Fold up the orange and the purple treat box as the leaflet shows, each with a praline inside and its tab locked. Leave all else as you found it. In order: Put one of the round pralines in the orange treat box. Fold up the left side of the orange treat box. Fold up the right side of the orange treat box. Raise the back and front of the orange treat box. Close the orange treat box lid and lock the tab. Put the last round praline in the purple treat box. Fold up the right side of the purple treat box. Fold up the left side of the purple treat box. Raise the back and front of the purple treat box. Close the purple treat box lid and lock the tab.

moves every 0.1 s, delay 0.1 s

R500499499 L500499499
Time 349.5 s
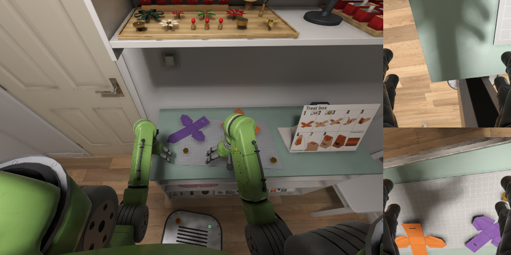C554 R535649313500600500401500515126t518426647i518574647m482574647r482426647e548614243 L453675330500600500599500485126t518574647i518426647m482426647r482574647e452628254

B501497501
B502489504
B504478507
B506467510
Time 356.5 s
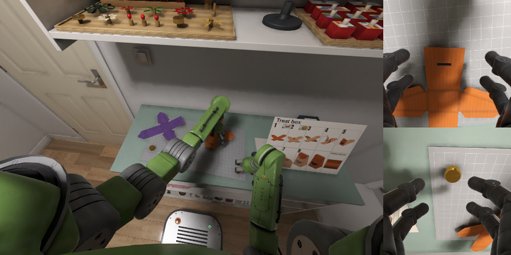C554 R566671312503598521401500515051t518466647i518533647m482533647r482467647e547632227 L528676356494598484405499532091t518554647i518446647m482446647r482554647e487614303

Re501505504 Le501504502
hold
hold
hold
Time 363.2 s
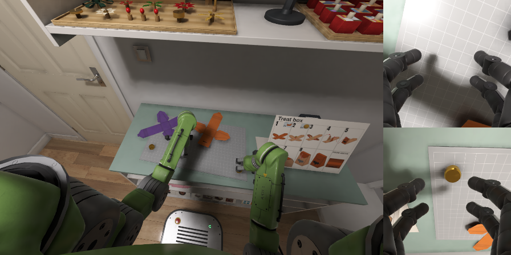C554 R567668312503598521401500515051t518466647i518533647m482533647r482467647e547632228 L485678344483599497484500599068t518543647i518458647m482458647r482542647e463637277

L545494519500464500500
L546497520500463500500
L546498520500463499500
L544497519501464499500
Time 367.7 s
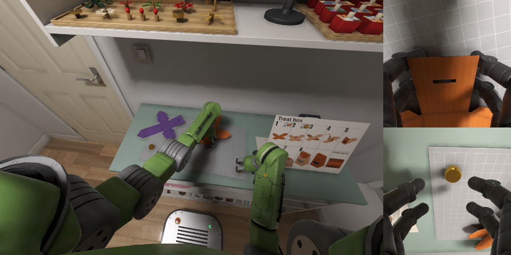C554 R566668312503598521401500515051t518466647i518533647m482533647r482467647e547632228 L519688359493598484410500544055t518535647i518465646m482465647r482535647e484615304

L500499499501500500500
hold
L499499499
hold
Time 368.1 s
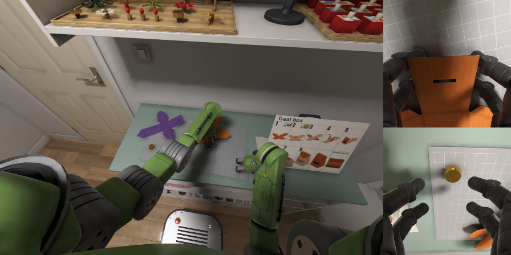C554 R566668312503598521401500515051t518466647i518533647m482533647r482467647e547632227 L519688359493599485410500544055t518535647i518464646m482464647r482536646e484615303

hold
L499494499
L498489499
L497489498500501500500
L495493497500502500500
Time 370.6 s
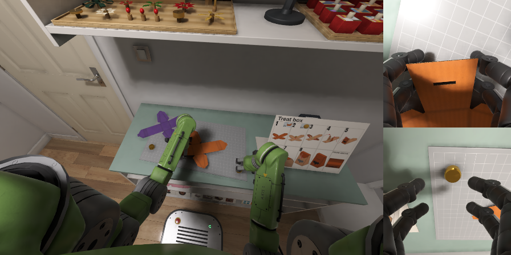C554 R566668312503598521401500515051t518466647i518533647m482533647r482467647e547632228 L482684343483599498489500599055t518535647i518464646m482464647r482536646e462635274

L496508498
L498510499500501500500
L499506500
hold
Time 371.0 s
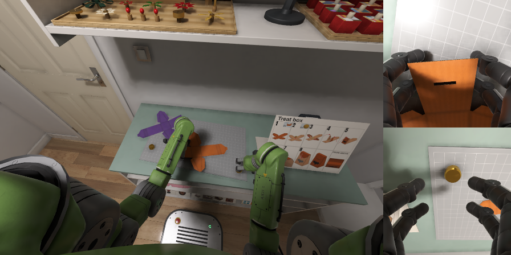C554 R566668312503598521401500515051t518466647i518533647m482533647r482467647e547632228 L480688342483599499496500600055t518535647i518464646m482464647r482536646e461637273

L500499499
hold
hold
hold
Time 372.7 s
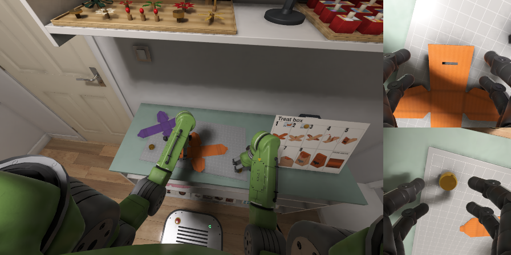C554 R565674315500600501400500490051t518466647i518533647m482533647r482467647e550629240 L482675341484599498485499599090t518553647i518447647m482447647r482553647e462631273

hold
hold
hold
hold
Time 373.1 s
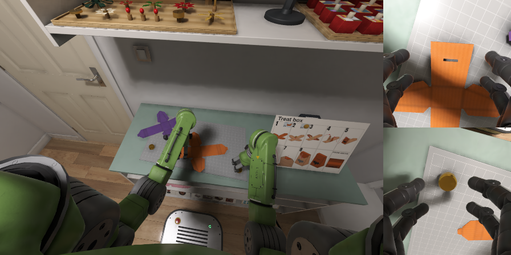C554 R565674315500600500401500488051t518466647i518533647m482533647r482467647e550629241 L483673341483599498484500599092t518554647i518446647m482446647r482554647e462630274

R499500498
hold
hold
R500499499
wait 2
R499515500
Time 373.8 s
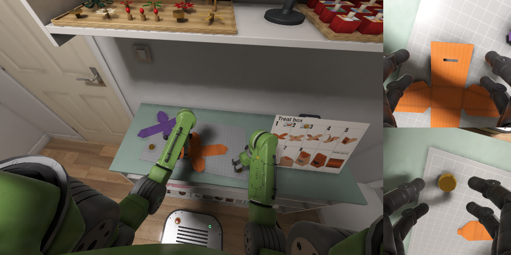C554 R565674315500600500401500488051t518466647i518533647m482533647r482467647e550629241 L483673341483599498484500599092t518554647i518446646m482446647r482554647e462630274

R499530501
R499530502
R500522501
R500515500
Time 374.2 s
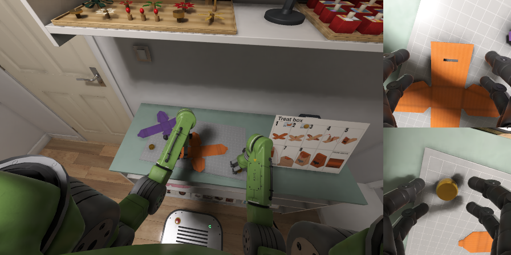C554 R564683316500600500401500488051t518466647i518533647m482533647r482466647e550632241 L483673341483599498484500599092t518554647i518446646m482446647r482554647e462630274

R499509500
R499504499
hold
R500500499 L499499499
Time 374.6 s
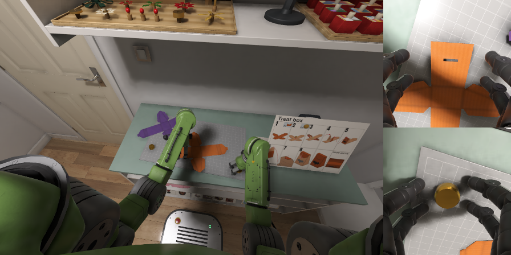C554 R564688316500600500401500488051t518466647i518533647m482534647r482466647e550634241 L483673341483599498484500599092t518554647i518446646m482446647r482554647e462630274

hold
Rt500503500i500497500m500497500r500503500
Rt500505500i500494500m500494500r500506500
Rt500506500
Rt500506500i500494500m500494500r500506500
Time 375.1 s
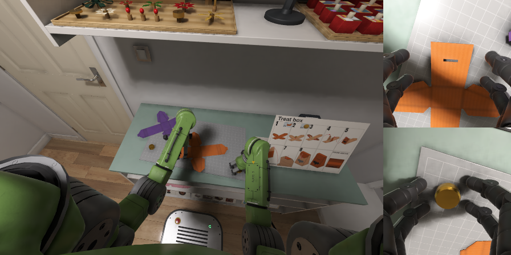C554 R564688316500600500401500488045t518469647i518530647m482530647r482470647e550634240 L482673341483599498484500599092t518554647i518446646m482446647r482554647e462630274

Rt500506500i500494500m500494500r500506500
Rt500506500i500494500m500494500r500506500
Rt500506500i500494500m500494500r500506500
Rt500506500i500494500m500494500r500506500
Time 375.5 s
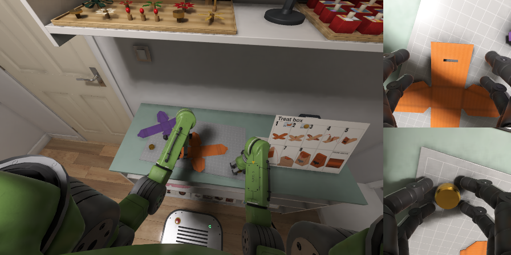C554 R564688316500600500401500488030t518477647i518523647m482523647r482477647e550634240 L482673341483599498484500599092t518554647i518446646m482446647r482554647e462630274

Rt500506500i500494500m500494500r500506500
Rt500506500i500494500m500494500r500506500
Rt500506500i500494500m500494500r500506500
Rt500506500i500494500m500494500r500506500
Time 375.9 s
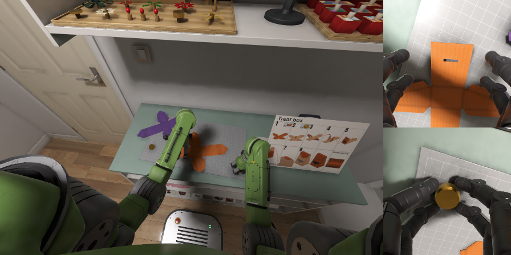C554 R564688316500600500401500488016t518484647i518517647m482517647r482483647e550634240 L482673341483599498484500599092t518554647i518446646m482446647r482554647e462630274

Rt500505500i500494500m500494500r500506500
Rt500503499i500494498m500494498r500506498
Rt500506497i500490495m500489495r500510495
Ri500492496m500491495
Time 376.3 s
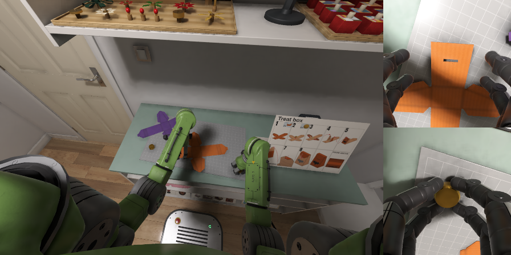C554 R564688316500600500401500488007t519489647i518511647m482512647r482488647e550634240 L482673341483599498484500599092t518554647i518446646m482446647r482554647e462630274

Ri500493496m500492496
Ri500493497m500492497
Rt500505498i500491497m500491497r500509497
hold
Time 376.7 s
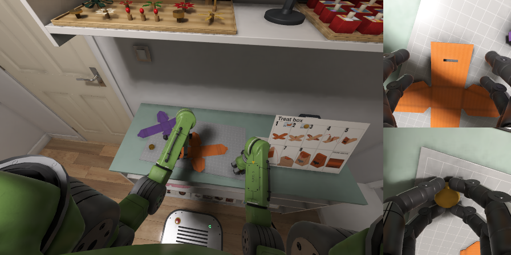C554 R564688316500600500401500488003t519491646i518510645m482510645r482490646e550634240 L482673341483599498484500599092t518554647i518446646m482446647r482554647e462630274

hold
R488484505t499506498i500490496m500491496r500511496 L498499503500492499500
R476470511m500490496e500497506 L496499508500484499500e500489509
R464474517t499507497i500489495r500512495e500499508 L495499510500481498500e500488510
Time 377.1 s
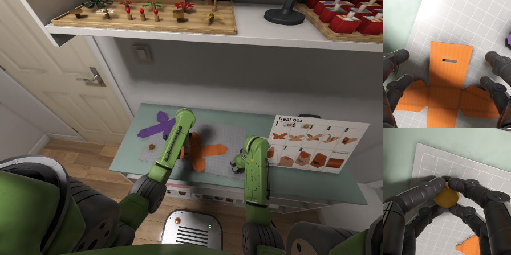C554 R561684318500600501401500488002t519491646i518509646m482509646r482490646e550634241 L482673342484599496476500597092t518554647i518446646m482446647r482554647e462629275

R455488522i500488495m500488495r500513494 L494499510501482498500
R451495524t499507497 L495498510502482498500
R451498524 L495498510501482498500
R451499523 L495498509501482498500
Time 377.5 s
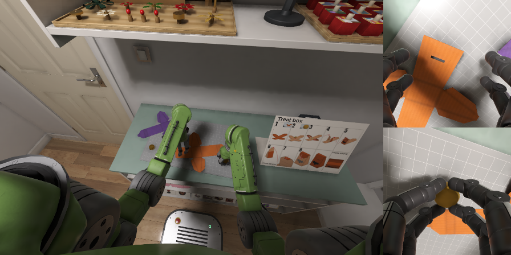C554 R542680327501600500401501488001t519492645i518509646m482509646r482490646e548633250 L480674346488599493451500587092t518554647i518446646m482446647r482554647e462626279

R451499523 L495498509502482498500
R451499523 L495498509502482498500
R451500524 L495498509502482499500
R451503524 L496499509502482499500
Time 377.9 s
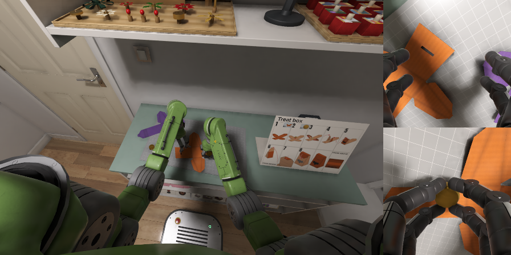C554 R521680337501600500401501488001t519492645i518509646m482509646r482490646e542632263 L478673351493600493429500570092t518554647i518446646m482446647r482554647e461624282

R455506522 L496499509502481499500
R472512513 L496498509502482499500
R490516504 L496498509502482499500
R500515499 L496498509502482499500
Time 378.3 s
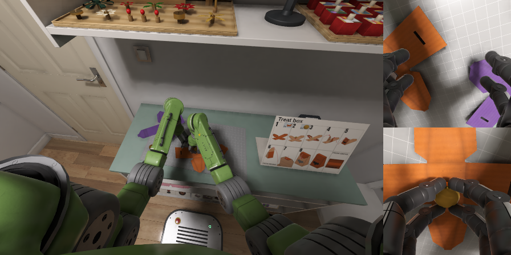C554 R506684344501600499401501488001t519492645i518509646m482509646r482490646e535629273 L477673355497600494412500548092t518554647i518446646m482446647r482554647e461622284

R502511499 L496497508503482499500
R502507499 L496497509503482499500
R501504499 L496498509502482500500
L496499509502482500500
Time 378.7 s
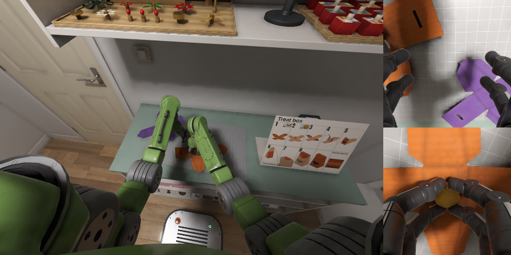C554 R506689345500600500401500488001t519492645i518509646m482509646r482490646e534631273 L474672360499600496402500522092t518554647i518446646m482446647r482554647e459621287

L496499509503482500500
L496498509503482500500
L496498508502483500500
L498499505501489500500
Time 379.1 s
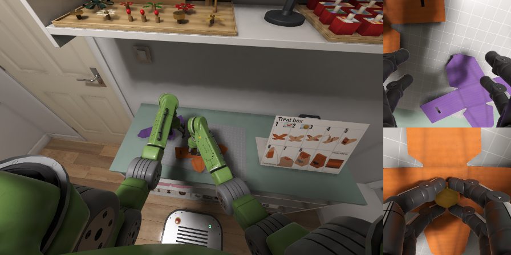C554 R506689345500600500401500488001t519492645i518509646m482509646r482490646e535631273 L473672364500600499400500495092t518554647i518446646m482446647r482554647e459620289

hold
R500500499
hold
hold
hold
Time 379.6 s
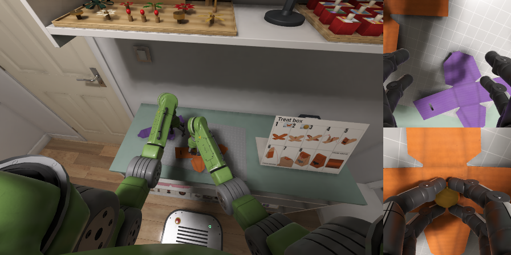C554 R506689345500600500401500488001t519492645i518509646m482509646r482490646e535631273 L472672365500600500401500488092t518554647i518446646m482446647r482554647e459619290

Rt499505498i500490496m500491496r500511496
Rt499498499i500499498m500499498r500502498
Rt499490501i500508500m500509501r500493500
Rt500488501i500512501m500512501r500489501
Rt500488502i500513502m500513502r500489501
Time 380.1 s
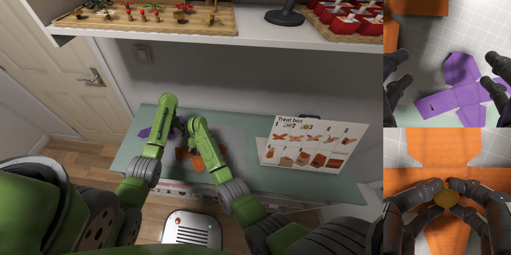C554 R506689345500600500401500488010t519486646i518512645m482512646r482487646e535631273 L472672365500600500401500488092t518554647i518446646m482446647r482554647e459619290

Ri500508501m500507501r500492501
Rt500498500i500503500m500502500r500497500
Rt500501500r500500499
R501489499i500499500r500501500
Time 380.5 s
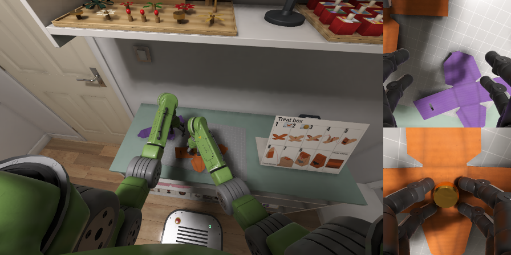C554 R506689345500600500401500488028t519477647i518522647m482521647r482478647e535631273 L472672365500600500401500488092t518554647i518446646m482446647r482554647e459619290

R501469499t500501500
R500466499
R500481499
R500495499499500500500
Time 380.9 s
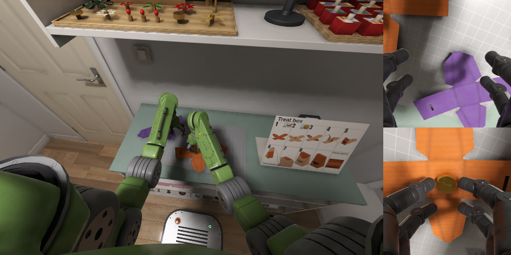C554 R506679345500600501401500488026t519479647i518521647m482521647r482479647e534629273 L472672365500600500401500488092t518554647i518446646m482446647r482554647e459619290

R500500499
hold
R510501500t500495500i500505500m500505500r500495500 L511500500498500500500t500493500i500506500m500505500r500494500
R527503502t500489500i500511500m500511500r500489500 L531503502494500499500t500487500i500511500m500511500r500489500
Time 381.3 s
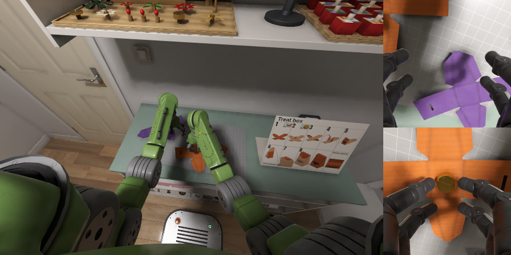C554 R506679345500600500401500488026t519479647i518521647m482521647r482479647e534628274 L473672365500600499401500488091t518554647i518446646m482446647r482554647e459619290

R540505504t500489500i500511500m500511500r500489500 L545505504491500499500t500488500i500512500m500511500r500488500
R545506505i500508500 L550505505490500499500i500511500m500512500r500489500
R544506505 L549506505491500498500t500497500i500505500m500505500r500495500e524484531
R541505504e514496499 L545508504492499498500t500497500i500504500m500505500r500496500e513495517
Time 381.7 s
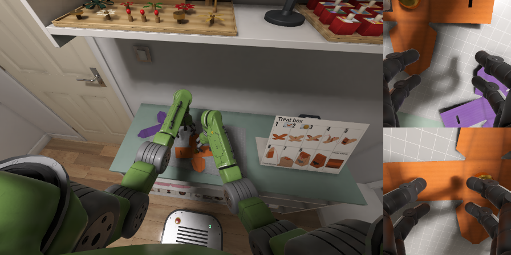C554 R523681347500600500401499488048t519467647i518532647m482532647r482468647e540629273 L491675367501599486401499488066t518541647i518459646m482459647r482541647e466612300

R535504503 L533511502493499499500t500501500i500507500m500507500r500493500e520488525
R527503502 L517514501496500499500t500493499i500518497m500518497r500482497e512488517
R518503500 L505514499t500497500i500504500m500504500r500496500e504498507
L500508498t500499500i500495500m500495500r500505500
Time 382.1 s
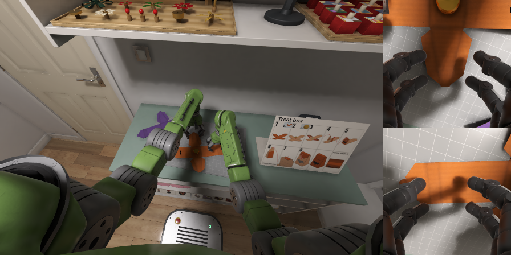C554 R537683348499600500401499488049t519467647i518533647m482533647r482467647e545628272 L503680368502597477401499488051t518537646i518471645m482470646r482530645e474607310

R501498499
hold
hold
R499511499
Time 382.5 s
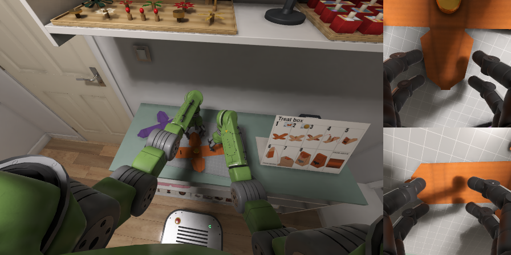C554 R538682349500600500401500488050t519467647i518533647m482533647r482467647e546628272 L504681368503597478401500488059t518538647i518463646m482462646r482537646e474608310

R499520499
R500519499
R500512499
R500505499
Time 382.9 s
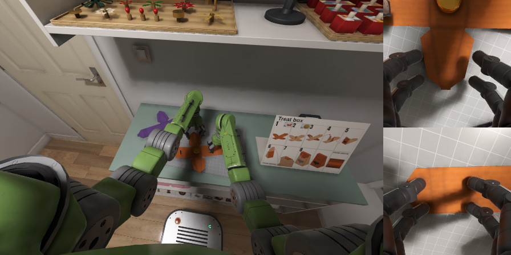C554 R538689349500600500401500488050t519467647i518533647m482533647r482467647e545630272 L503681368503597478401500488060t518538647i518462646m482462646r482538646e474608310

L500499499
Rm500501500
hold
Ri500501500 Lt500490500i500510500m500489500r500511500
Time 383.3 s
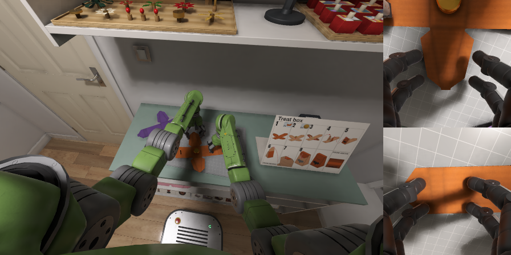C554 R538689349500600500401500488049t519467647i518533646m482533646r482467646e546630272 L504681368503597478401500488060t518538647i518462646m482462646r482538646e474608311

Rr500499500 Lt500487502i500506502
Lt500487502i500506502
Lt500487501i500506502r500504500
Lt500484499i500508501
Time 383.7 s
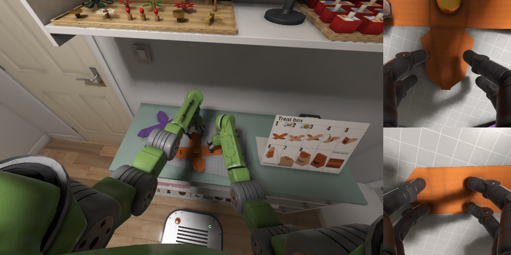C554 R538689349500600500401500488049t519467647i518533646m482533646r482467646e546630272 L504681368503597478401500488040t518525648i518469648m482452646r482548646e474608311

Ri500501501 Lt500485498i500509501
Rm500501501r500499501 Li500509500
Li500510499
Li500511498
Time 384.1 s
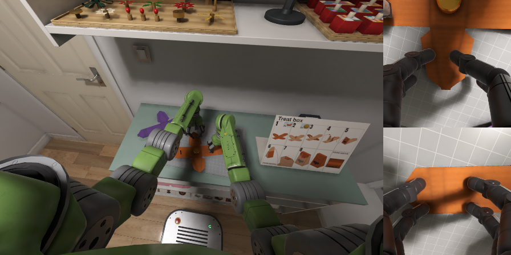C554 R538689349500600500401500488049t519467647i518533646m482533647r482467646e546630272 L504681368503597478401500488014t518509647i518479649m482451646r482549646e474608311

Li500511498
Li500509499
Rm500502500
Ri500502500
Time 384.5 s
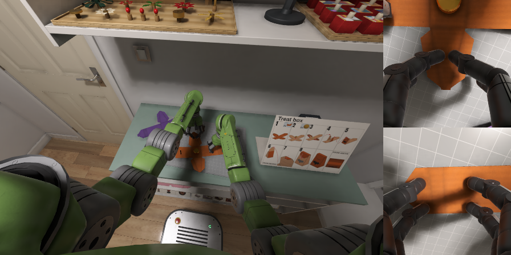C554 R538689349500600500401500488049t519467647i518533647m482532647r482467647e546630272 L504681368503597478401500488002t518508647i518490647m482451646r482549646e474608311

Rr500498500 L500500499
L500506497
Ri500502501 L500512494500501500500
Rr500498501 L501514493
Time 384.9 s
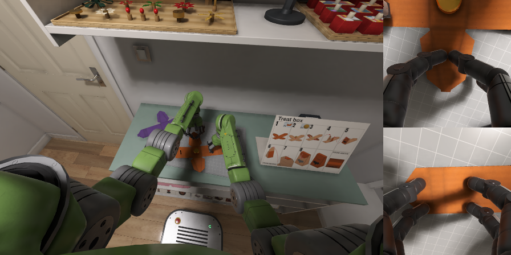C554 R538689349500600500401500488050t519467647i518533646m482533646r482467646e546630272 L504683367503597478401500488000t518508647i518492647m482451646r482549646e474608310

L501511494
L500508495
L500505496
hold
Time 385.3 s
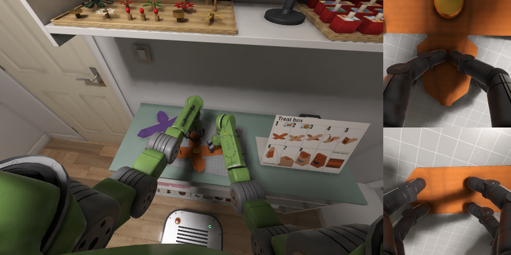C554 R538689349500600500401500488050t519467647i518533647m482534647r482467647e546630272 L504687365503597478401500489000t518508647i518492647m482451646r482549646e474611309

L500500499
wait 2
Rr500498501 Lm500509500r500491500
Lm500511500r500489500
Lm500510500r500490500
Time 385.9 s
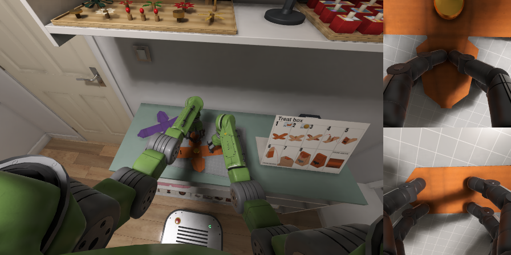C554 R538689349500600500401500488050t519467647i518533647m482534647r482467647e546630272 L504688365503597478401500489000t518508647i518492647m482455646r482545646e474611308

Rm500499500r500497500 Lm500508500r500492500
Ri500503501 Lm500508500r500492500
Lm500508500r500492500
hold
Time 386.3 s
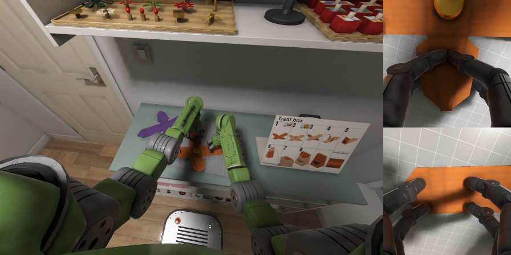C554 R538689349500600500401500488049t519467647i518532647m482533647r482467646e546630272 L504688365503597478401500489000t518508647i518492647m482465647r482535647e474611308

Lr500496500
Li500499499r500497500
Rr500498501
Lm501501500r501499500
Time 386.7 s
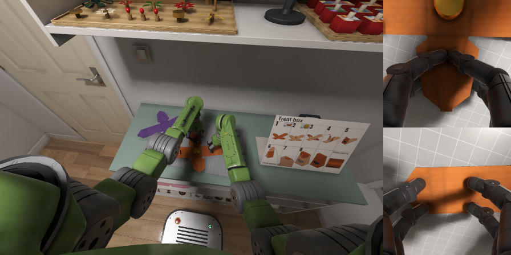C554 R538689349500600500401500488049t519467647i518532647m482533647r482467646e546630272 L504688365503597478401500489000t518508647i518492646m482467647r482533647e474611308

Lm501501500r501499500
Lm501501500r501500500
Ri500504501 L499499499
L499498499
Ri500504500 Li500501501m500502500
Lm500503500
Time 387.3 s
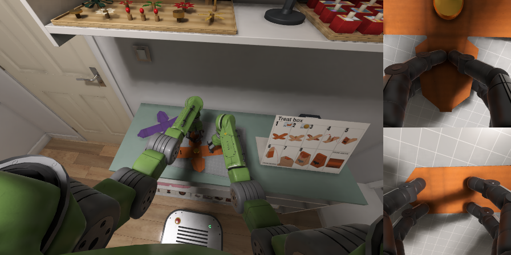C554 R538689349500600500401500488049t519467647i518533647m482533647r482467647e546630272 L504687365503597478401500489001t518508647i518491646m482467647r482533647e474611308

Lm500503500
Lm500504500
hold
Lm500501500r500493500
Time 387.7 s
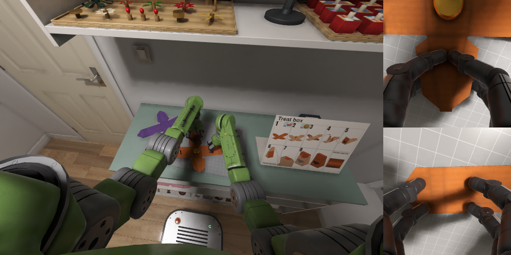C554 R538689349500600501401500488051t519467647i518534646m482533647r482467647e546630272 L504687365503597478401500489000t518508647i518492647m482469647r482533647e474611308

Ri500502501 Li500500499m500508499
Ri500501501 Lm500509499
Lr500492499
Lm500509499r500492499
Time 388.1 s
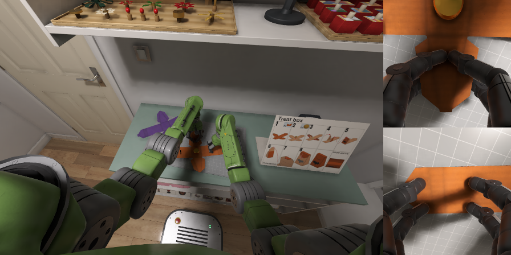C554 R538689349500600501401500488051t519467647i518534647m482533647r482467647e546630272 L504687365503597478401500489000t519508646i518492646m482472647r482528647e474611308

Lr500491498
Ri500501501 Lm500506499r500494499
hold
Ri500500501
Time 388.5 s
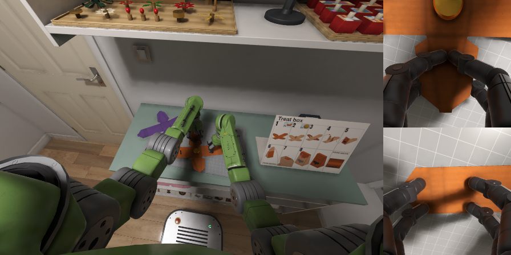C554 R538689349500600500401500488051t519467647i518534647m482533647r482467647e546630272 L504687365503597478401500489000t519508646i518492646m482477646r482522646e474611308

hold
hold
L500500499508500501500i500500501m500495501r500506501
Rr500499500 L500500499516500502500m500495500
Ri500499500 L500499498520500502500t499501501r500506501
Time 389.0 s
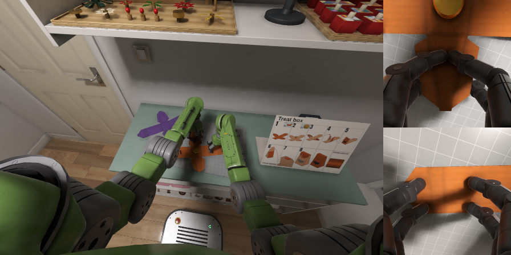C554 R538689349500600500401500488051t519467647i518534647m482533647r482466647e546630272 L504687365502599485401500489000t519508646i518492646m482475647r482524647e474613306

L500498498520500502500m500497499r500505500
L500498498520500503500i500499501m500499499r500502499
L500499498520500503500t499502501m500502499r500500499
L500499498520500502500
